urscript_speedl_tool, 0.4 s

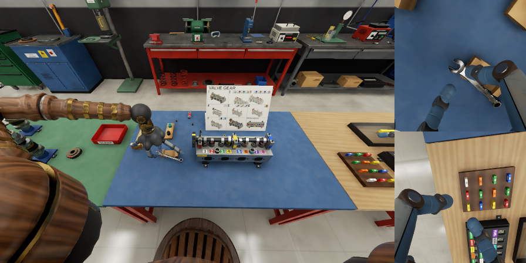R 863 440 241, 0 100 0, 79 0 61, 39, tips 0 -29 179, 145 0 158, 0 29 178, -140 0 163. L -227 635 421, 1 100 3, 21 -3 98, 28, tips 0 24 179, 144 0 159, 0 -24 179, -146 0 157. Base. Head 10 48. Camera 697, 0 75 66, 100 0 0

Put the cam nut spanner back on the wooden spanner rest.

speedl(in_tool([0.000, 0.000, 0.000, 0.00, 0.00, 0.00]), a=5) # right
rq_move(204) # right
set_thumb([0.000, 0.000, 0.000]) # right
set_index([0.000, 0.000, 0.000]) # right
set_middle([0.000, 0.000, 0.000]) # right
set_ring([0.000, 0.000, 0.000]) # right
speedl(in_tool([-0.081, 0.000, 0.017, 0.07, 0.02, 0.18]), a=5) # left
rq_move(219) # left
set_thumb([0.000, 0.000, 0.000]) # left
set_index([0.001, 0.000, -0.003]) # left
set_middle([0.000, 0.000, 0.000]) # left
set_ring([0.000, 0.000, 0.000]) # left
set_base([0.000, 0.000, 0.000])
set_head([0.00, 0.00])
